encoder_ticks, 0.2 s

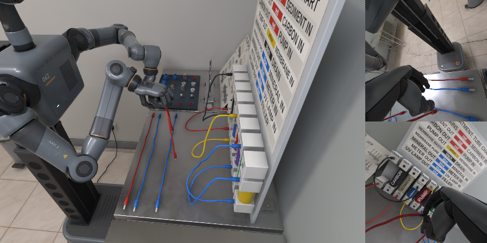R joints 33 12 -49 122 -21 -105 58, 515 -3 260, 36 -4 -93, 92 -12 36, 0, tips 17 35 108, 24 50 109, 6 45 63, -14 43 56. L joints 30 74 -33 137 95 -79 -85, 418 168 155, 42 -1 -91, 72 61 32, 29, tips 17 -24 124, 26 -70 124, 6 -69 125, -15 -70 121. Torso joints 768. Base. Camera 663 -668 791, -10 74 -67, 99 10 -3
2419,2186,1486,3439,1814,848,2703,0,17,35,108,24,50,109,6,45,63,-14,43,56,2394,2892,1675,3607,3132,1149,1082,29,17,-24,124,26,-70,124,6,-69,125,-15,-70,121,768,0,0,2048

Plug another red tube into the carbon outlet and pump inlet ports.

2460,2174,1403,3436,1698,819,2747,0,19,48,101,23,38,100,6,45,63,-13,42,56,2395,2892,1675,3606,3133,1148,1082,29,17,-24,124,25,-70,124,6,-70,125,-14,-70,121,767,0,0,2048
